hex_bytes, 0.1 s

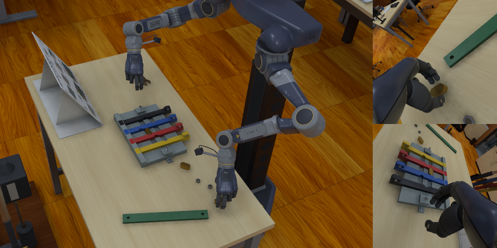R -138 1336 1635, 1 100 0, 10 0 -99, 35, tips 14 22 124, 24 71 125, 7 71 126, -10 40 66, -22 39 59. L 199 1433 1094, 0 100 0, -2 0 100, 33, tips 15 -23 125, 24 -71 125, 6 -71 125, -10 -41 66, -21 -39 60. Base. Camera 2307, 4 69 72, 100 -5 0

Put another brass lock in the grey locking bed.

800800800800800800A388008008008008008008008008008008008008008008007FE80080D800800800A83800800800800800800800800800800800800800800800800800800
